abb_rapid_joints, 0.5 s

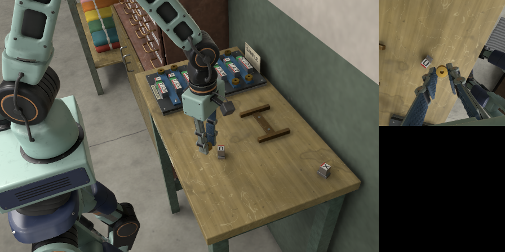R joints 21 23 12 128 -9 31 -128, 395 -70 937, 0 0 -100, -82 -57 0, 24. Torso joints 408. Base. Camera 182 -706 1622, 19 71 -68, 94 -34 -9
MoveAbsJ [21.1,22.7,11.6,127.6,-8.6,30.7,-127.7], vmax, fine, tool0;
g_MoveTo 24.0;
Set_torso [408.4];
Set_base [0.0,0.0,0.0];

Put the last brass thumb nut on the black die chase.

MoveAbsJ [11.7,23.3,22.2,128.3,-15.1,31.2,-148.0], vmax, fine, tool0;
g_MoveTo 14.5;
Set_base [-0.2,0.1,0.0];
